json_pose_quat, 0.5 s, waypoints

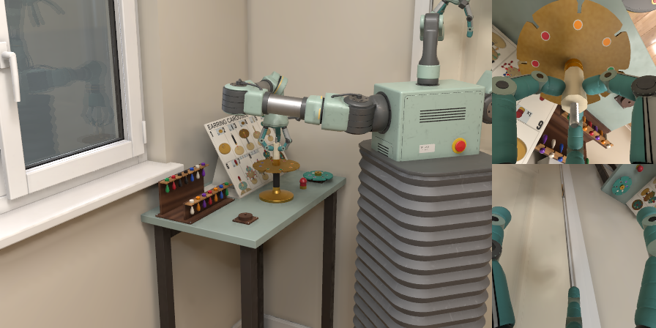R 206 -160 616, 42 0 -91, 65 70 30, 142, tips 0 -82 147, 71 41 147, -71 41 147. L 425 349 180, 0 -1 -100, -84 -55 0, 20, tips 0 19 132, 15 -10 131, -16 -7 132. Base. Camera -1546 959 729, 93 -24 -28, -25 -97 -2
{"right": {"position": [0.206, -0.160, 0.616], "rotation": [0.199, 0.380, 0.900, 0.082], "gripper": 0.142, "thumb": [0.000, -0.082, 0.147], "index": [0.071, 0.041, 0.147], "middle": [-0.071, 0.041, 0.147]}, "left": {"position": [0.425, 0.349, 0.180], "rotation": [0.003, 0.880, -0.476, 0.001], "gripper": 0.020, "thumb": [0.000, 0.019, 0.132], "index": [0.015, -0.010, 0.131], "middle": [-0.016, -0.007, 0.132]}, "base": [0.000, 0.000, 0.000]}

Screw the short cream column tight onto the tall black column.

{"right": {"rotation": [0.198, 0.380, 0.900, 0.083]}, "left": {"position": [0.425, 0.349, 0.181], "rotation": [0.003, 0.879, -0.477, 0.000], "gripper": 0.032, "thumb": [0.000, 0.026, 0.132], "index": [0.022, -0.014, 0.132], "middle": [-0.022, -0.011, 0.132]}}
